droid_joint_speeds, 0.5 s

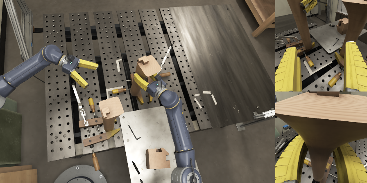R joints 77 35 -77 71 -53 35 -65, 832 -106 346, 49 84 -24, 85 -52 -6, 61. L joints 67 37 -60 70 -68 78 -91, 714 131 302, 2 -95 -30, -100 -5 7, 105. Camera 343 -154 1198, 41 3 -91, 37 -92 14

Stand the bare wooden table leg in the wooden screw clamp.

[0.19, -0.07, -0.41, -0.18, -0.03, -0.66, 0.65, 0.65, 0.00, 0.00, 0.00, 0.00, 0.00, 0.00, 0.00, 0.05]
